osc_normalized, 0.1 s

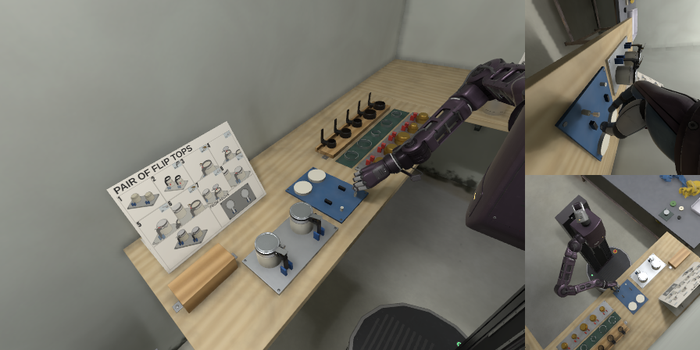R 404 -160 865, 66 -9 -74, 14 99 0, 10, tips 13 23 104, 13 55 105, 5 36 63, -8 34 55, -18 33 50. Base. Camera 150 488 1512, 56 -51 -65, -74 -66 -12

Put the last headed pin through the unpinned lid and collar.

[0.003, -0.001, -0.042, 0.000, 0.000, 0.000, 0.73, 0.000, 0.000, 0.000, 0.000, 0.000, 0.000, 0.000, 0.000, 0.000, 0.000, 0.000, 0.000, 0.000, 0.000, 0.000, 0.000, 0.000, 0.000]
